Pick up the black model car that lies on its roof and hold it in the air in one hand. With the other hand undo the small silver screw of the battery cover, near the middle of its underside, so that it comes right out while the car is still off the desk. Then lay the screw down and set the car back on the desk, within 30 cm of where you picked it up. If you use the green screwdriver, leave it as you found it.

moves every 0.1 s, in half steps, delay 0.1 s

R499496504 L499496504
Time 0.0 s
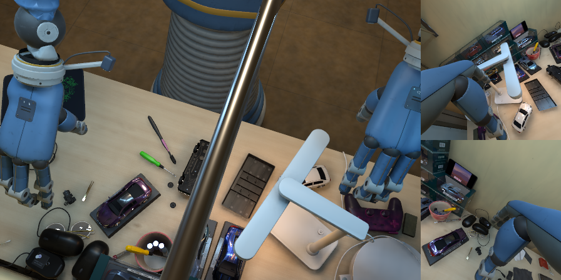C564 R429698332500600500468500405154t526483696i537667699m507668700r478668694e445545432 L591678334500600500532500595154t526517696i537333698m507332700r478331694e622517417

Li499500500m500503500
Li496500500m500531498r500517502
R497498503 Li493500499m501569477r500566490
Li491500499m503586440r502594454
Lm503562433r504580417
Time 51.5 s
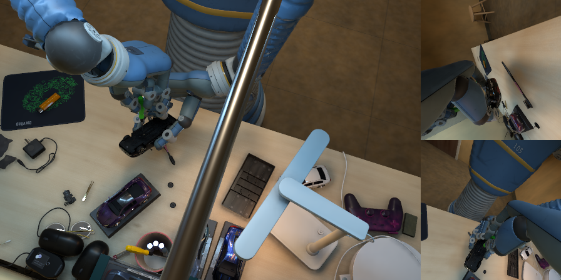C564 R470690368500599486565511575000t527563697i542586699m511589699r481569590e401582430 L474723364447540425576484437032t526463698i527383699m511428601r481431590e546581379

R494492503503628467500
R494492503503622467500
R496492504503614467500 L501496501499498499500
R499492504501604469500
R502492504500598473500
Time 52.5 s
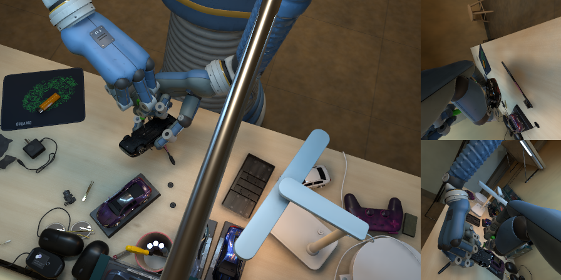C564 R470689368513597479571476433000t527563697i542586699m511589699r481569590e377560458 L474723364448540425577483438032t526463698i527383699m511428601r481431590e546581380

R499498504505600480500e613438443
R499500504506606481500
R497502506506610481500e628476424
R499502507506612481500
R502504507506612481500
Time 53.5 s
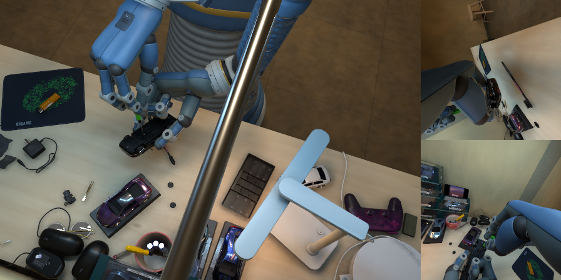C564 R468689368504595469425483437000t527563697i542586699m511589699r481569590e418553433 L474723364448540425577483438032t526463698i527383699m511428601r481431590e546581380

R510500507507624474500
R510500504507626471500
R510498504507626471500
R507498501506626470500
R506498500504624471500
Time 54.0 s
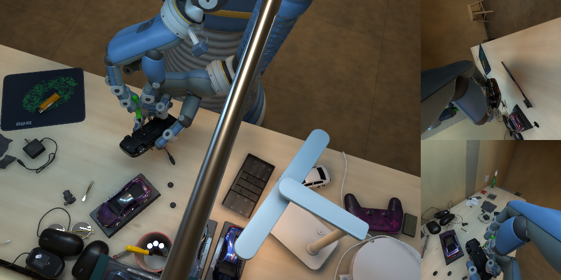C564 R469689369496596473403503523000t527563697i542586699m511589699r481569590e428566424 L475723364448540425577483438032t526463698i527383699m511428601r481431590e546581380

R504498498504624471500
R501498499504626469500
R500496500504626469500
R499496499503626467500
R499496499503626467500e411560514
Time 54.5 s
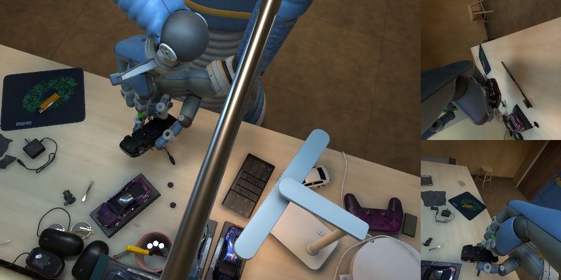C564 R470689369494598481463516591000t527563697i542586699m511589699r481569590e425578421 L475723364448540425577483438032t526463698i527383699m511428601r481431590e546581380

R497496497503626467500e389566527
R496496499503626467500
R494496500503628467500
R494496500503628467500
R496494502501628466500
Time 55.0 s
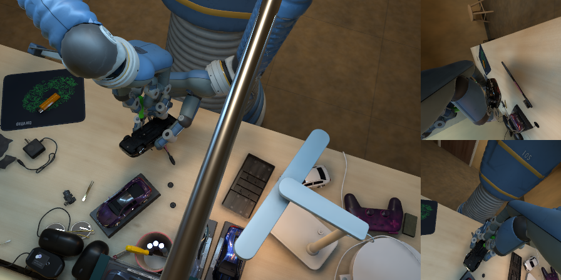C564 R470690368499599486554513583000t527563697i542586699m511589699r481569590e403587427 L474723364448540425577483438032t526463698i527383699m511428601r481431590e546581380

R496492502501626466500
R496492502501620466500
R496492502503610467500
R497492503501590472500
R499494504502568477500
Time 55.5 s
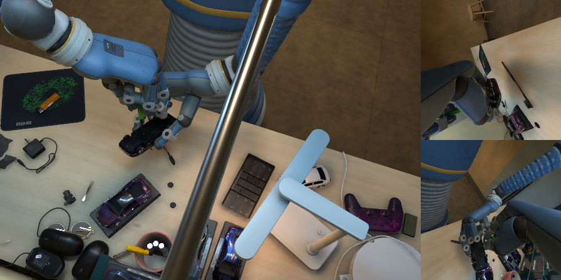C564 R469690368505599485599496510000t527563697i542586699m511589699r481569590e376587448 L474723364448540425576483438032t526463698i527383699m511428601r481431590e546581380

R501492501499542486500
hold
hold
hold
R503498503
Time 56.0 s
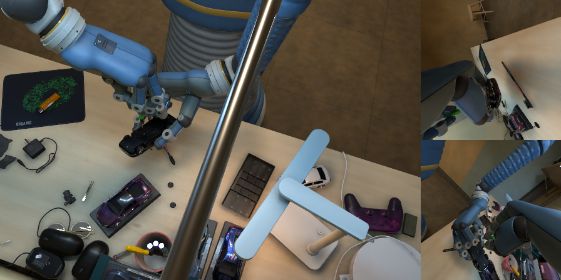C564 R469689368509598483598488485000t527563697i542586699m511589699r481569590e369584456 L474723364448540425577483438032t526463698i527383699m511428601r481431590e546581380

hold
Re498522496
Re491542498
Re486560501
Re485568502 L501496501
